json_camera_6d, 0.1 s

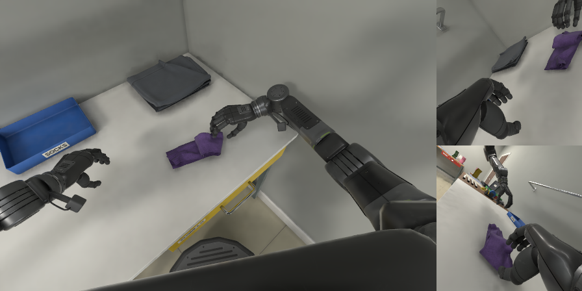R 15 -38 717, -50 57 65, -83 -11 -54, 46, tips 15 16 124, 21 78 125, 4 78 125, -12 78 122, -27 80 109. L -347 78 600, 4 32 95, -16 94 -31, 48, tips 15 -15 125, 21 -79 125, 4 -78 125, -13 -79 121, -27 -81 109. Base. Head -10 56. Camera 1432, 0 -55 -83
{"right": {"position": [0.015, -0.038, 0.717], "rotation": [0.236, 0.811, -0.535, -0.834, -0.114, -0.540], "gripper": 0.046, "thumb": [0.015, 0.016, 0.124], "index": [0.021, 0.078, 0.125], "middle": [0.004, 0.078, 0.125], "ring": [-0.012, 0.078, 0.122], "little": [-0.027, 0.080, 0.109]}, "left": {"position": [-0.347, 0.078, 0.600], "rotation": [0.986, 0.138, -0.092, -0.160, 0.937, -0.311], "gripper": 0.048, "thumb": [0.015, -0.015, 0.125], "index": [0.021, -0.079, 0.125], "middle": [0.004, -0.078, 0.125], "ring": [-0.013, -0.079, 0.121], "little": [-0.027, -0.081, 0.109]}, "base": [0.000, 0.000, 0.000], "head": [-0.173, 0.978]}

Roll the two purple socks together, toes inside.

{"right": {"position": [0.011, -0.028, 0.729], "rotation": [0.228, 0.813, -0.536, -0.785, -0.172, -0.595], "gripper": 0.046, "thumb": [0.015, 0.016, 0.124], "index": [0.021, 0.078, 0.125], "middle": [0.004, 0.078, 0.125], "ring": [-0.012, 0.078, 0.122], "little": [-0.027, 0.080, 0.109]}, "left": {"position": [-0.348, 0.078, 0.601], "rotation": [0.986, 0.138, -0.093, -0.160, 0.937, -0.311], "gripper": 0.048, "thumb": [0.015, -0.015, 0.125], "index": [0.021, -0.078, 0.125], "middle": [0.004, -0.077, 0.125], "ring": [-0.013, -0.079, 0.121], "little": [-0.027, -0.081, 0.109]}, "base": [0.000, 0.000, 0.000], "head": [-0.173, 0.978]}
